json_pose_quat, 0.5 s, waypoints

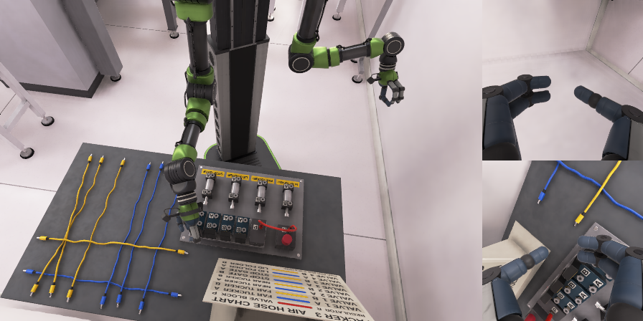R 556 -451 148, 36 -25 -90, -93 -18 -32, 38, tips 0 -28 130, 12 28 131, -12 27 131. L 385 479 244, 87 -17 -47, -44 21 -88, 31, tips 0 24 129, 12 -24 130, -12 -24 130. Base. Camera 846 -403 1073, -46 21 -86, 38 92 2
{"right": {"position": [0.556, -0.451, 0.148], "rotation": [0.023, -0.734, 0.641, -0.224], "gripper": 0.038, "thumb": [0.000, -0.028, 0.130], "index": [0.012, 0.028, 0.131], "middle": [-0.012, 0.027, 0.131]}, "left": {"position": [0.385, 0.479, 0.244], "rotation": [0.352, -0.504, 0.694, -0.375], "gripper": 0.031, "thumb": [0.000, 0.024, 0.129], "index": [0.012, -0.024, 0.130], "middle": [-0.012, -0.024, 0.130]}, "base": [0.000, 0.000, 0.000]}

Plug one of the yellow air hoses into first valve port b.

{"right": {"position": [0.550, -0.514, 0.080], "rotation": [0.002, -0.612, 0.790, -0.014], "gripper": 0.029, "thumb": [0.000, -0.025, 0.130], "index": [0.012, 0.023, 0.130], "middle": [-0.012, 0.023, 0.130]}, "left": {"position": [0.384, 0.478, 0.244], "thumb": [0.000, 0.024, 0.130]}}
